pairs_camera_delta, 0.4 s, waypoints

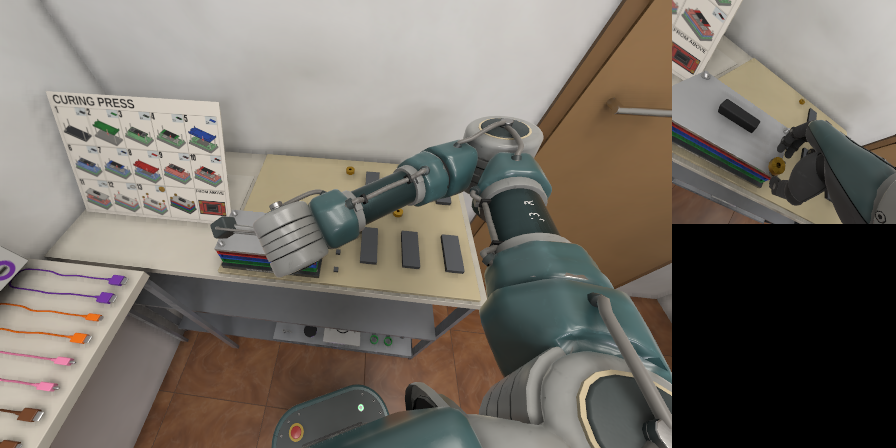R -54 46 529, -1 58 81, 15 -80 58, 36, tips 15 21 124, 24 73 125, 6 72 125, -10 40 66, -21 39 59. Base. Head -17 53. Camera 570, 0 -59 -80

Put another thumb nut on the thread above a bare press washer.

position x=+5 y=-14 z=-6 rotation rx=-0.1 ry=-2.0 rz=-3.5 grip=+1 thumb thumb_x=+0 thumb_y=+1 thumb_z=+0 index index_x=+0 index_y=-1 index_z=+0 middle middle_x=+0 middle_y=+0 middle_z=+0 ring ring_x=+0 ring_y=+0 ring_z=+0 little little_x=+0 little_y=+0 little_z=+0 | base forward=+0 left=+0 turn_left=+0.0 | head pan=+0.1 tilt=+0.0
